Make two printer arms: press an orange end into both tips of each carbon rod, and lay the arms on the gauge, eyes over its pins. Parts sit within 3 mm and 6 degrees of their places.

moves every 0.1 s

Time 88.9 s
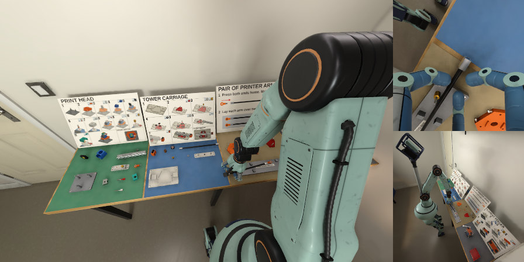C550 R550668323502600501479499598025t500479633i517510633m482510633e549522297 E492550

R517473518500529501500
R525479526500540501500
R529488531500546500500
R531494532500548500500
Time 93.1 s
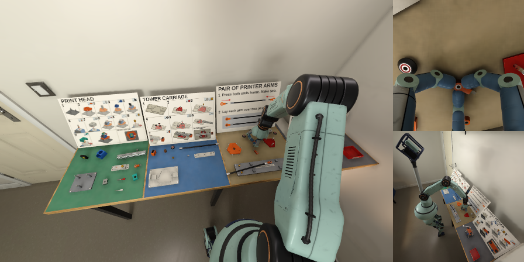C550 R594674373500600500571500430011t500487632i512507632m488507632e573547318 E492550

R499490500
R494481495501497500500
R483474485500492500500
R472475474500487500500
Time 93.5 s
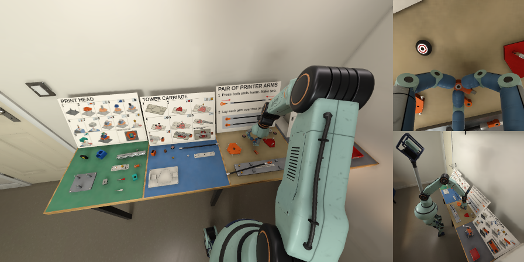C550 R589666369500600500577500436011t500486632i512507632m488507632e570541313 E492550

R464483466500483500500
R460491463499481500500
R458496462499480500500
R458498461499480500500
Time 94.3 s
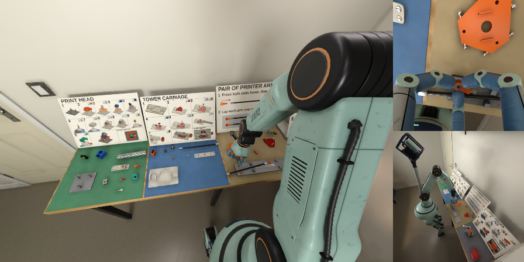C550 R553662336501600500599499490011t500486632i512507632m488507632e552522297 E492550

R458505462500481501500
R459507462499480501500
R459510463499480501500
R465513468499484501500m502500500
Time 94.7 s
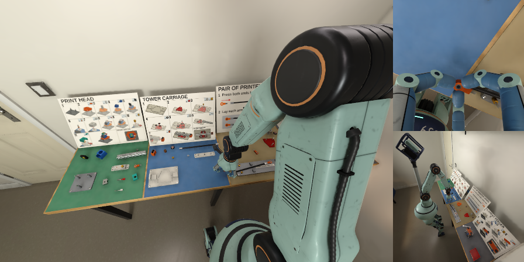C550 R536666320500600500598500519011t500486632i512507632m488507632e543520292 E492550

R477516479499489500500
R488514489500494500500
R495507496500498501500m502499499
hold
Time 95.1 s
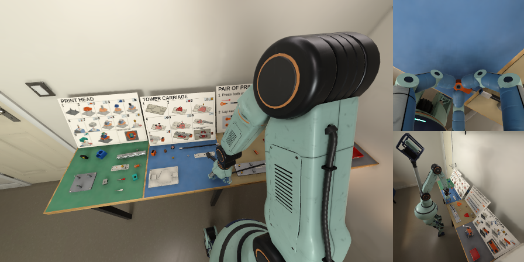C550 R531670316500600500597500526011t500487632i512507632m488507632e538522295 E492550

hold
hold
R503504502
R506507503
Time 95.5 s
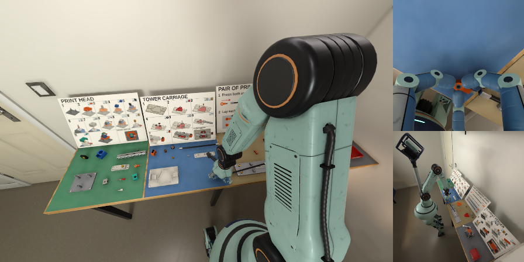C550 R532671316500600500597500526011t500487632i512507632m488507632e538523296 E492550

R505506502i497500499
R502503501
hold
hold
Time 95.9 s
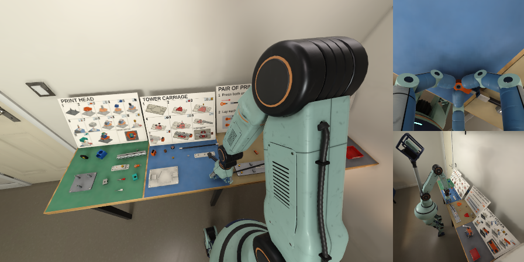C550 R533672317500600500597500526011t500487632i512507632m488507632e539524298 E492550

R502500500500499500500
R503500501500497500500
R503500501
R503500501i498499498
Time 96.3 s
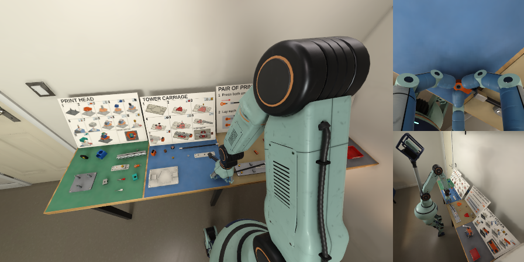C550 R534672317500600500596500529012t500486632i512507632m488507632e539524298 E492550

R505500501
R508500502
R509500502i498499499
R508500502
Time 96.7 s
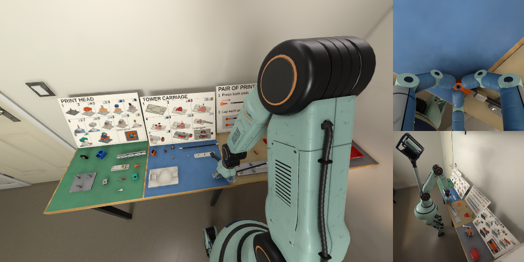C550 R537672318500600500596500528012t500486632i512507632m488507632e541524298 E492550

R508500503
R508500503
R508499502m503499498
R508499502
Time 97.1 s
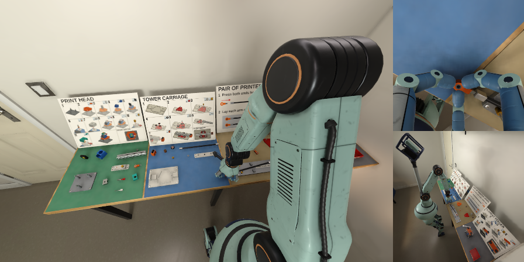C550 R540672319500600500596500528011t500486632i512507632m488507632e543524298 E492550

R505500501
Rm502500499
hold
hold
R502500499500503500500
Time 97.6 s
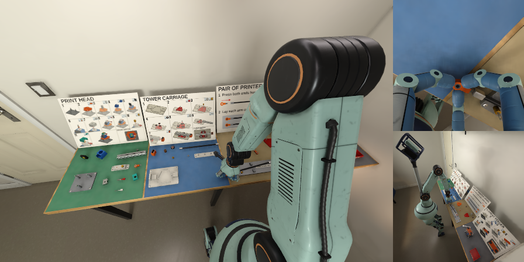C550 R541672319500600500596500529012t500486632i512506632m488506632e544524299 E492550

R503500497500506500500
R504500498
R505500501
R506500502
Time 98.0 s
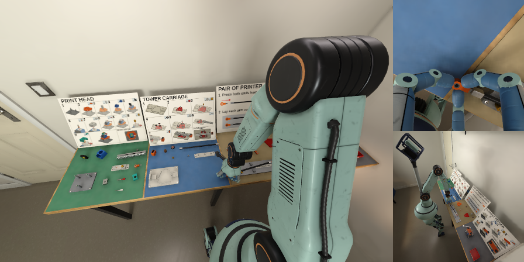C550 R543672318500600500597500524013t500484633i512506632m488507632e545524298 E492550

R506500502
R507500502
R507500502
R507500502t500506496i499501500m501500500
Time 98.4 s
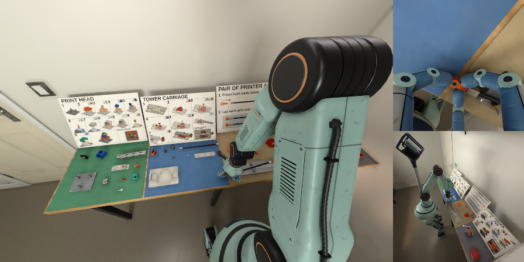C550 R544672319500600500597500524014t500481635i512506632m488507632e547524299 E492550

R506501502
R505501502
Rm499500500
hold
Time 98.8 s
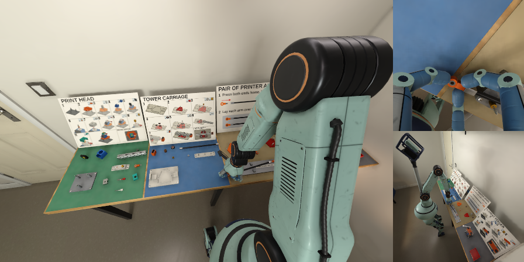C550 R546672319500600500597500524017t500478635i512506632m487506632e547524299 E492550

Ri500500501
R502500501m502500499
R498500500500498500500
R494500499500495500500i499500499
R493500498t500508496
